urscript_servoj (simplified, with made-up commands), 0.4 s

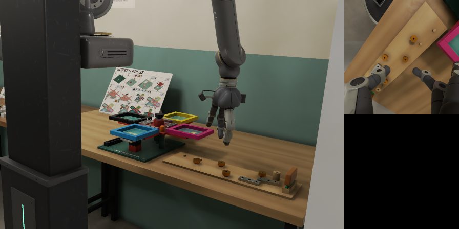R joints 35 51 5 113 -22 20 -62, 460 -245 931, -2 -1 -100, 75 67 -3, 58, tips 0 -42 175, 30 124 157, 0 39 178, -30 124 157. Torso joints 975. Base. Camera -595 -775 1267, 79 57 -22, 59 -80 5
servoj([0.6093, 0.8893, 0.0840, 1.9720, -0.3859, 0.3547, -1.0893])
rq_move(158)
set_thumb([0.000, -0.042, 0.175])
set_index([0.030, 0.124, 0.157])
set_middle([0.000, 0.039, 0.178])
set_ring([-0.030, 0.124, 0.157])
set_torso([0.975])
set_base([0.000, 0.000, 0.0000])

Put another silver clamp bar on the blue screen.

servoj([0.8846, 0.9554, 0.1821, 1.8951, -0.6559, 0.3866, -1.5969])
set_thumb([0.000, -0.042, 0.176])
set_index([0.030, 0.125, 0.157])
set_middle([0.000, 0.040, 0.178])
